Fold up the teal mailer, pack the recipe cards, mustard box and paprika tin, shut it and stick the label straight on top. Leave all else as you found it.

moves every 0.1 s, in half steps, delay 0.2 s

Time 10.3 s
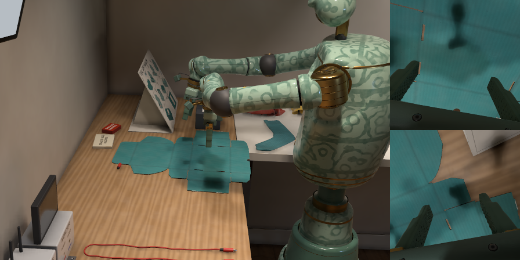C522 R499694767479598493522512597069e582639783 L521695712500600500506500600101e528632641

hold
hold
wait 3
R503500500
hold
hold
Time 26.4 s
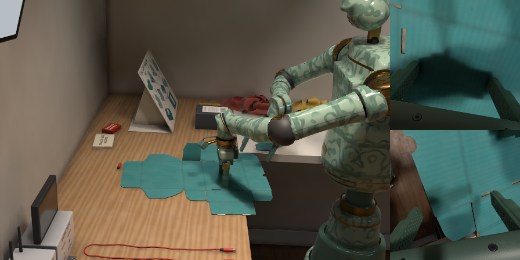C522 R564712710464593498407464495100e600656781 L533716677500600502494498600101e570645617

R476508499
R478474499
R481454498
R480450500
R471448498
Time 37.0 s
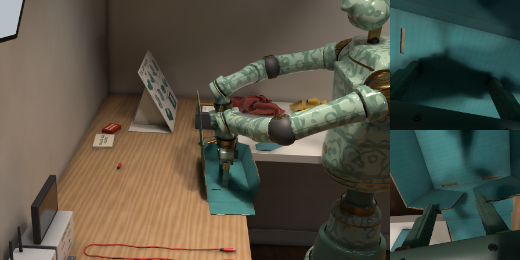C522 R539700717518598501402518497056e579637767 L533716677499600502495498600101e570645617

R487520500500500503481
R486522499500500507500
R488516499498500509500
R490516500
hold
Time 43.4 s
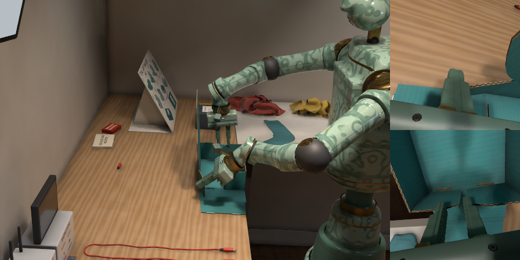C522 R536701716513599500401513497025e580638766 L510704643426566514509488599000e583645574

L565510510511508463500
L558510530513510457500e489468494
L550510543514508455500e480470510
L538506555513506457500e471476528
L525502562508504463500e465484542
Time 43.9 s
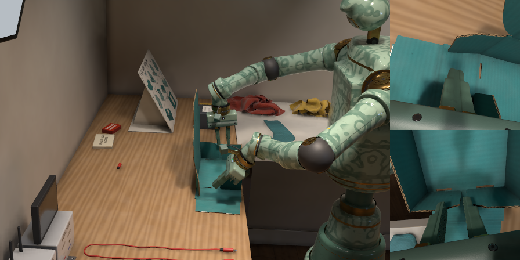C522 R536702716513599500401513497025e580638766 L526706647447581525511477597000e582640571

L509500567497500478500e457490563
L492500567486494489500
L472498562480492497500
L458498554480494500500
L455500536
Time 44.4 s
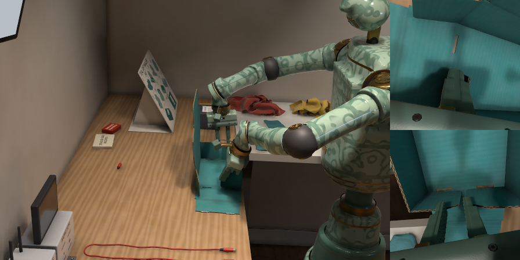C522 R536702716513599500401513497025e580639766 L529707663466591524504476597000e572637588

L459500521497498500500
L475500506
L494494501
L523466493
L547438481500500500500
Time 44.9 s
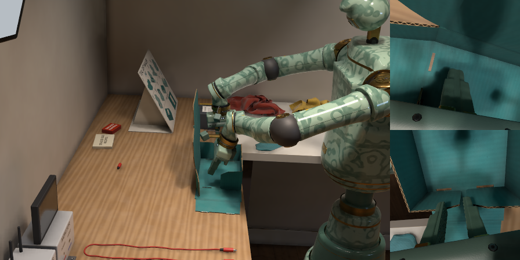C522 R536702716513599500401513497025e580639766 L520706670466593516502483599000e569637598

L560436458503500492500
L559452437505500484500
L554470418507502478500
L546484407508502473500
L544496400509502472500
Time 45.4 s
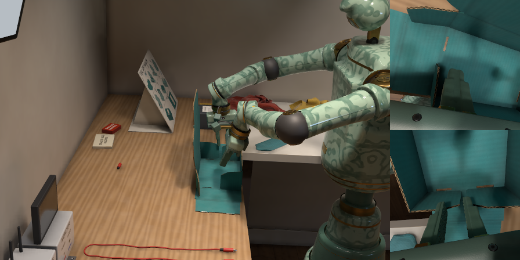C522 R536702716513599500401513497025e580639766 L533693660472594519501481598000e573629580

L544504400511502473500
L543520405516502479500
L539532407518502486500
L540542409520502490500
L538544411520500490500
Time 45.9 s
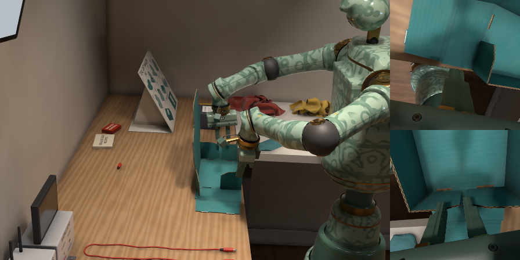C522 R536702716513599500401513497025e580639766 L545695634491595530498470595000e590629557

L537546412520500490500
L534542417519502492500
L520528447512502497500
L506510482
hold
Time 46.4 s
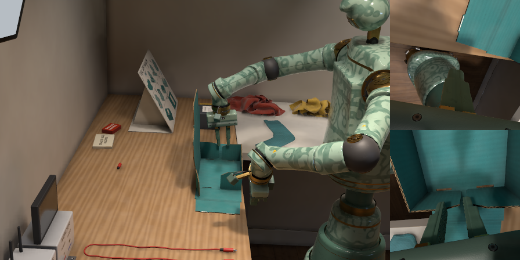C522 R536702716513599500401513497025e580639767 L553706611498589546497454588000e608630545

hold
hold
hold
L500500503
hold
hold
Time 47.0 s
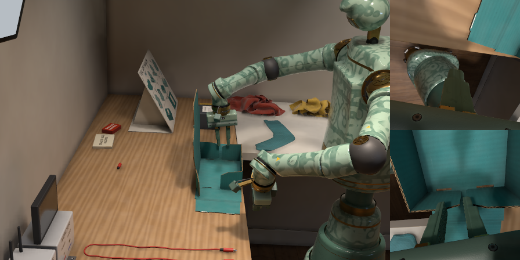C522 R536702716513599500401513497025e580639766 L554706611498588547497453588000e608630545

hold
L463494522493502520500
L427488542485504539500e465502519
L410484554482504549500
L410482554484504551500
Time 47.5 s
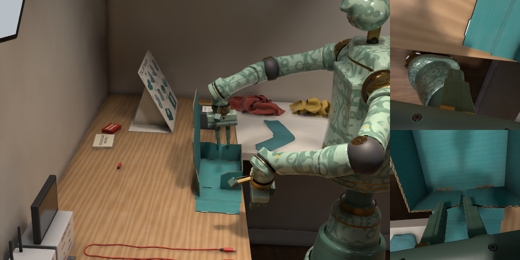C522 R536702716513599500401513497025e580639766 L547705615487589543504457590000e605631547

L409482556484506551500
L408484553484504551500
L405492551485498549500
L405500548488492549500
L406502544490490545500
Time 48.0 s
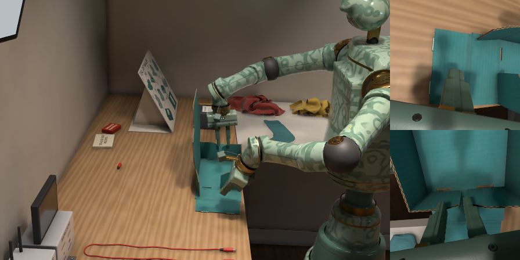C522 R536702716513599500401513497025e580639766 L524701629450581531521477595000e594637557

L409504539491490541500
L420508529495494526500e470532555
L431512520
L446508527
L464508540
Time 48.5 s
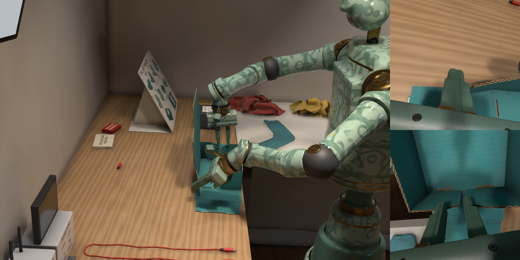C522 R536702716513599500401513497025e580638766 L503703637428566523520488597000e586647571

L481502554
L500500553
L528502526500500497500
L551504496502502491500e516496469
L563506490506506479500e512478461
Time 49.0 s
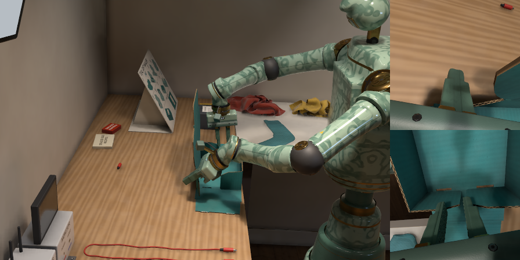C522 R536702716513599500401513497025e580638766 L500704648429566523520488597000e582650580

L566510503507508465500
L561510522509510456500
L558512537508508453500
L545506550509506456500
L532502560506504459500
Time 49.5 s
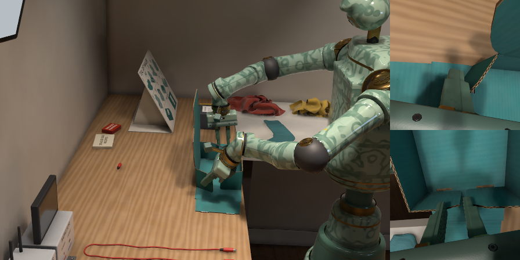C522 R536702716513599500401513497025e580638766 L517706650453582531521476595000e581644575

L514500567496500476500
L497500569486496492500
L480500565480492500500
L465498559480492503500e464486593
L459498544489496501500
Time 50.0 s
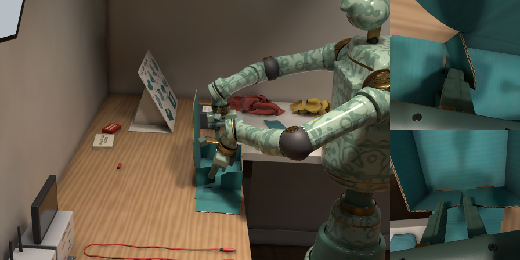C522 R536702716513599500401513497025e580638766 L520707667469591525514478597000e572642592

L459498527
L474500510
L494498501499500502500
L525492491
L550486488
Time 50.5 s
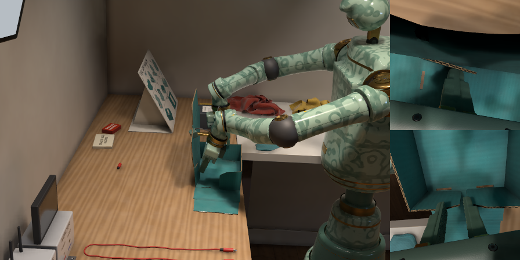C522 R535702716513599500401513497025e580639766 L513706673468593520513483598000e569640603

L555488494496498492500
L546494505492498484500
L537502518487498477500
L530506523486496476500
L517504518491498483500
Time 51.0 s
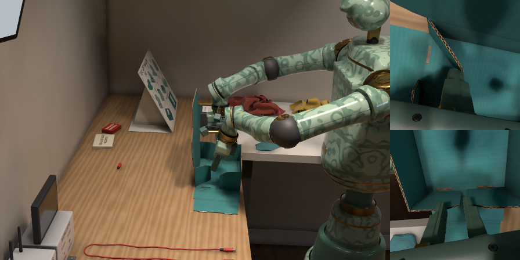C522 R535702716513599500401513497025e580639766 L525704673476596514510488599000e569638601

hold
hold
hold
hold
hold
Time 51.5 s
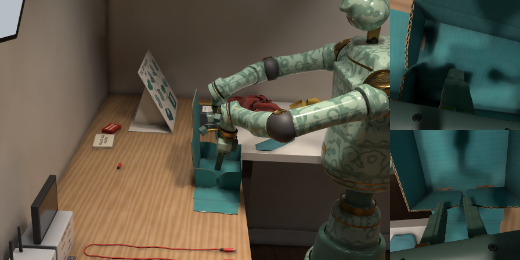C522 R535702716513599500401513497025e580639766 L527705675483598510509491599000e568637606

hold
hold
L516508489494500488500
L530516480490498477500
L537520475488498470500
L537520475489500471500
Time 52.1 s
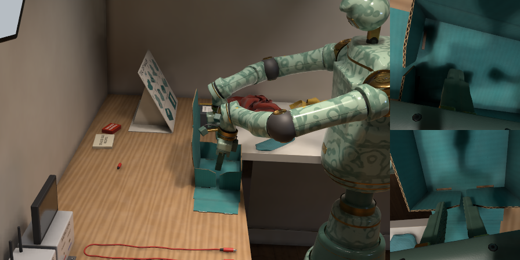C522 R535702716513599500401513497025e580639766 L529706673489599508508493599000e568637607

L536520480491500478500
L536522482494500485500
L538524487
L537522491498500496500
R502516501500498500500 L534514496498496499500
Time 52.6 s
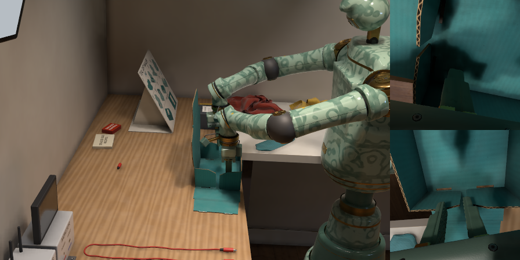C522 R535702716513599500401513497025e580639766 L539711668508600500507500600000e568639606

R500516503500496500500 L529504502500490500500
R502516504500494500500 L525500504500488500500
L524500506500488500500
R502518501501496498500 L522500507500488500500
R502518501501496498500 L521500509501488498500
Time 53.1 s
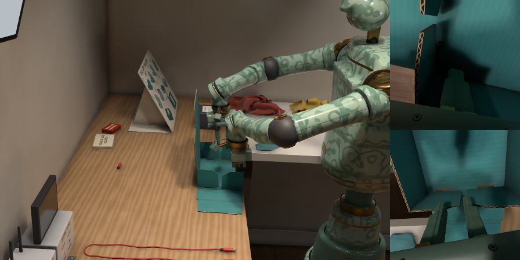C522 R535701716513599500401513494025e580639767 L547714667508600500500500600000e569640603

R502518501500496500500 L517500508501490498500
L511498506500492500500
L499482502
R502516501500500500500 L487460497502498504500
L479434494506500515500
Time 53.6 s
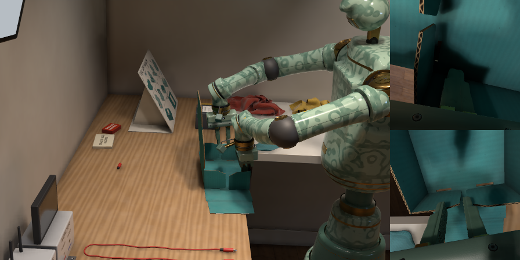C522 R536702717513599501401513491025e580639766 L551713669508600501491500600000e569639602

L480414487509500522500
L484418468513500523500
L490436447517500518500
L496464424518500509500
L501486410519502505500
